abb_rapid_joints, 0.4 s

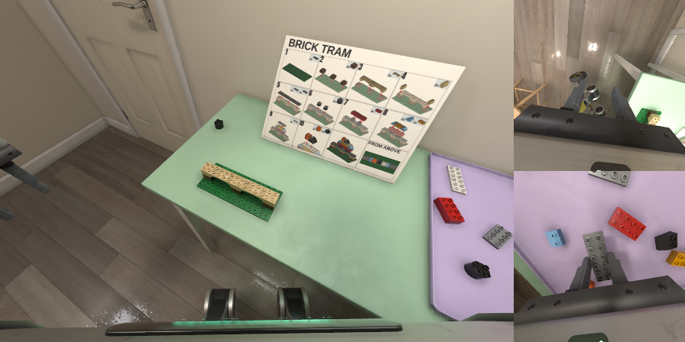R joints 79 119 -100 90 -85 70 -86, 147 -648 66, 0 -1 -100, 83 -56 0, 31. L joints 66 102 -62 128 96 -90 89, 280 400 171, 0 0 -100, 88 -48 0, 46. Torso joints 355. Base. Head -1 53. Camera 114 -1 460, 61 -1 -80, -1 -100 0
T_ROB_R: MoveAbsJ [78.7,119.1,-100.2,90.1,-84.7,69.9,-86.2], vmax, fine, tool0;
T_ROB_R: g_MoveTo 30.6;
T_ROB_L: MoveAbsJ [65.7,101.5,-61.8,128.5,96.2,-90.3,89.4], vmax, fine, tool0;
T_ROB_L: g_MoveTo 46.3;
Set_torso [355.4];
Set_base [0.0,0.0,0.0];
Set_head [-0.7,52.7];

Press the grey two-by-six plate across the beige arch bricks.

T_ROB_R: MoveAbsJ [76.8,118.6,-96.0,110.3,-90.4,71.3,-65.3], vmax, fine, tool0;
T_ROB_R: g_MoveTo 20.7;
T_ROB_L: MoveAbsJ [65.8,101.5,-61.6,128.5,96.3,-90.5,89.4], vmax, fine, tool0;
Set_torso [354.4];
